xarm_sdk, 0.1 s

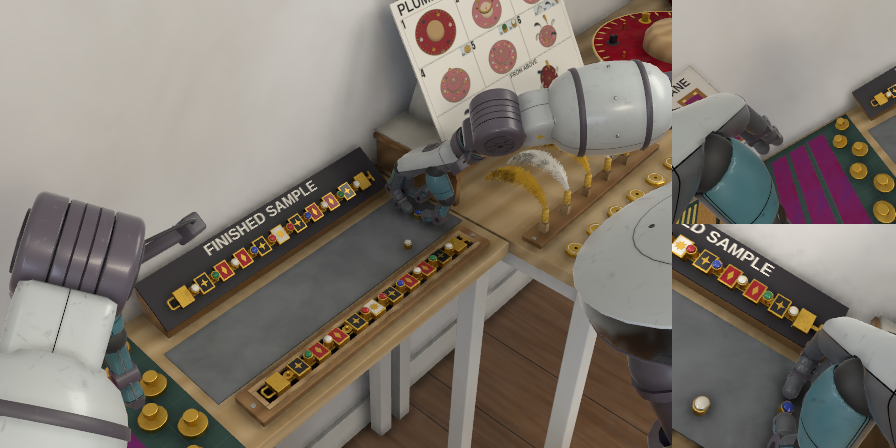R 748 -349 783, -1 11 -99, 100 4 0, 8, tips 24 37 133, 26 77 136, 9 54 93. L 642 321 1079, 0 0 -100, -100 0 0, 119, tips 22 14 152, 30 -130 154, 6 -130 154. Base. Camera 72 514 1689, 55 -53 -64, -73 -69 -5
right.set_servo_cartesian([748.0, -348.9, 783.1, -179.8, -6.4, 92.4])
right.set_gripper_position(57)
right.move_thumb(24.4, 37.2, 133.4)
right.move_index(26.5, 77.0, 135.8)
right.move_middle(8.8, 54.1, 92.6)
left.set_servo_cartesian([641.5, 321.4, 1078.8, 180.0, 0.0, -90.0])
left.set_gripper_position(850)
left.move_thumb(21.5, 13.6, 151.9)
left.move_index(29.9, -129.6, 153.6)
left.move_middle(5.8, -130.1, 154.5)
base.move(0.0, 0.0, 0.0)

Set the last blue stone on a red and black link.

right.set_servo_cartesian([748.1, -348.6, 779.5, -179.9, -6.3, 92.2])
right.set_gripper_position(19)
right.move_thumb(24.4, 40.4, 133.4)
right.move_index(27.5, 71.7, 135.7)
right.move_middle(8.8, 53.9, 91.8)
left.set_servo_cartesian([641.4, 321.5, 1078.9, 180.0, 0.0, -90.0])
base.move(-0.1, 0.0, 0.0)
